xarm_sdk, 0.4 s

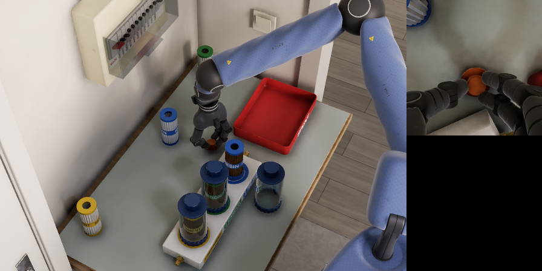R 771 -48 898, 1 -5 -100, -2 -100 5, 15, tips 0 -19 175, 15 19 177, -15 16 176. Camera -287 648 2472, 54 -34 -77, -55 -84 -1
arm.set_servo_cartesian([771.0, -47.5, 898.1, 176.9, -0.7, -1.0])
arm.set_gripper_position(81)
arm.move_thumb(0.0, -19.3, 175.1)
arm.move_index(15.2, 19.3, 177.2)
arm.move_middle(-15.2, 16.2, 176.5)

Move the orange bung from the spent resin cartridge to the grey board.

arm.set_servo_cartesian([770.5, -47.2, 897.7, 177.0, -0.6, -0.5])
arm.set_gripper_position(88)
arm.move_thumb(0.0, -21.4, 175.2)
arm.move_index(15.2, 20.4, 177.3)
arm.move_middle(-15.2, 17.2, 176.5)
